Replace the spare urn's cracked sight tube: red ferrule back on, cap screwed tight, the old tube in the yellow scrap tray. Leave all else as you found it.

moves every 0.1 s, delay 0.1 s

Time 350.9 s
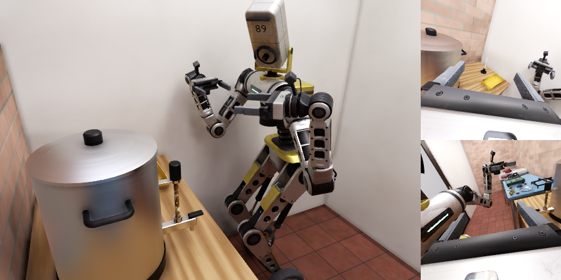C523 R507577550550507414414506450110e507640606 L523564462409507541541494591110e587628457

hold
B496500499
B487500497
B475500494
B462500492
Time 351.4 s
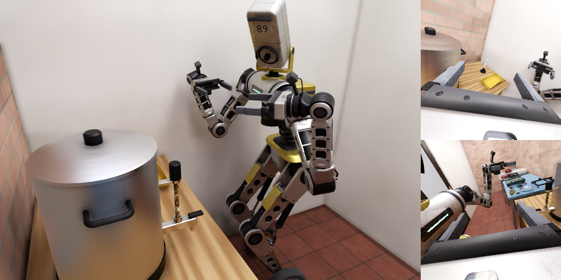C523 R512577552550507413413506451110e512640608 L526564463409507542541494591110e591628458

B451501489
B443501487
B438501486
B436500486
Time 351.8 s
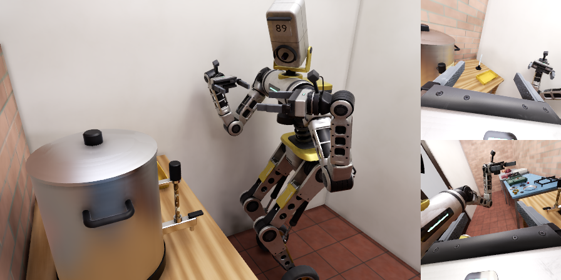C523 R534577560546507412411506454110e537640615 L546564470411507545545494589110e610628463

B437501486
B440501486
B445501487
B453500489
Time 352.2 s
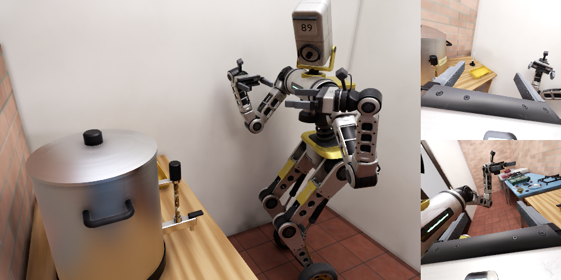C523 R560577567543507410410506458110e564640622 L567564477413507549548494587110e631628468

B463500492
B475500494
B488500497
B498500503
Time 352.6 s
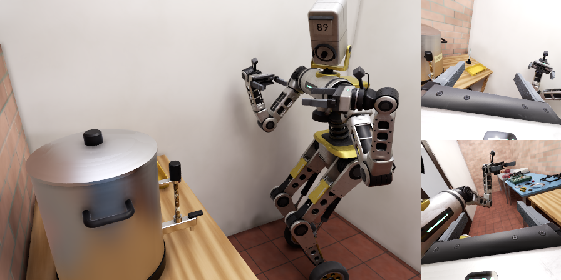C523 R571577570541507409409506459110e577640626 L577563481414507550550494586110e640628469

B502500514
B501500527
B500500540
L502500499 B499500551
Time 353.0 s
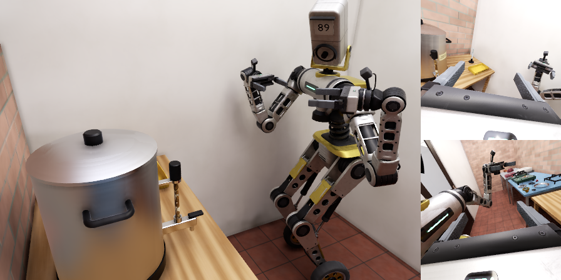C523 R571577565547507412412506453110e573640621 L584564476410507544544494590110e648628470

R500500499 B499500560
B499500567
B500500573
L500500500 B500500576
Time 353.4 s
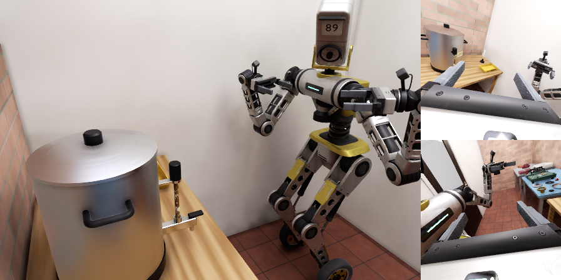C523 R577577550566507425425506434110e567640607 L610564466403507523522494597110e670628473

B500500577
B500500575
B500500572
R500500500 B500500566
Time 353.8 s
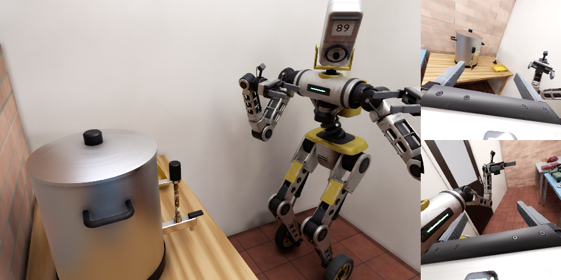C523 R586577537581507442441506419110e564640590 L636564462400507501500494600110e694628483

B500500558
B500500548
B500500538
L499500500 B500500525
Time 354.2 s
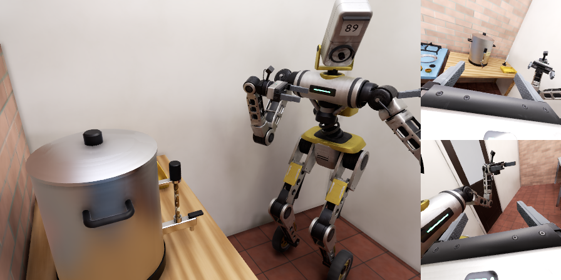C523 R593577530588507453453506412110e564640578 L653564463401507487487494599110e709628492

R499500501 B500500512
L498500500 B504500501
B514500494
B526500489
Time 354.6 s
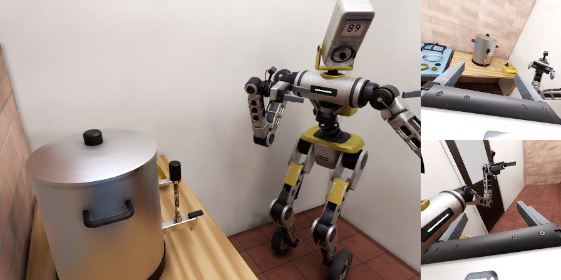C523 R592577529588507453453506412110e562640576 L652563462401507487486494599110e708628491

B538500484
B547499480
B555499477
B561499475
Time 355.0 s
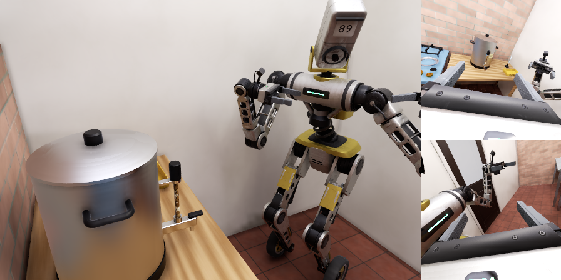C523 R572577516585507447447506415110e548640567 L627564445400507493493494600110e690628474

B565499473
L499500500 B566498473
B564498474
B560498475
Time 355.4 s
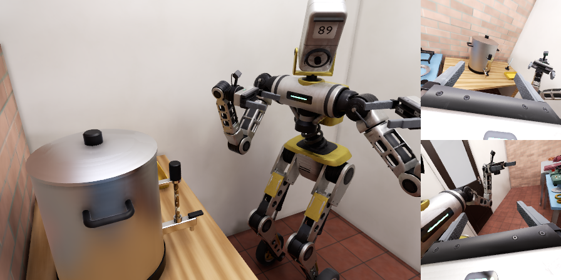C523 R546577503580507441441506420110e527640555 L596564427400507501501494600110e660628451

B553499477
B545499481
B535500485
B524500490
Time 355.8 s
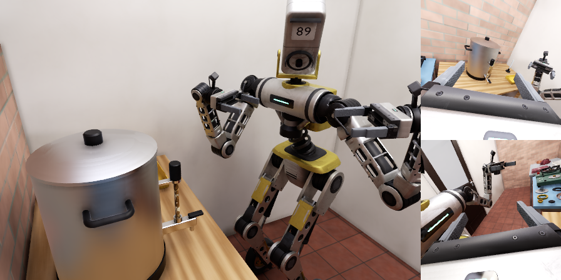C523 R530577495577507437437506423110e511640547 L576564418400507506506494600110e638628436

B511500495
hold
L502499501
hold
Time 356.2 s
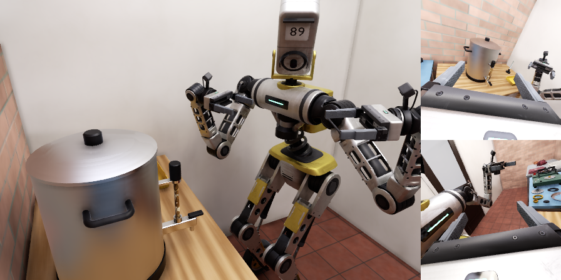C523 R528577495577507436436506423110e509640546 L573563416401507507507494600110e635628434

hold
hold
hold
R500503500e500503500 L500503500e500503500
R500511500e500511500 L500511500e500511500
